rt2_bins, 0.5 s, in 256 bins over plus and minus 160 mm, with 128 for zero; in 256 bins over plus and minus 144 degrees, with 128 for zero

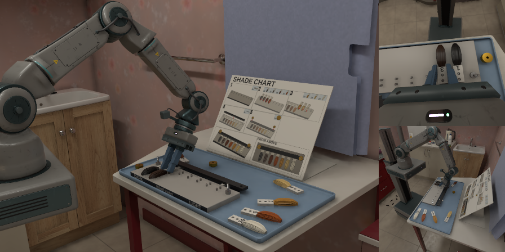R 492 23 41, -55 -8 -83, -15 99 1, 23. Base. Camera -50 -1037 510, 49 83 -27, 85 -52 -5

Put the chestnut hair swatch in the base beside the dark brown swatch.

0 128 128 129 128 128 128 167 128 128 128
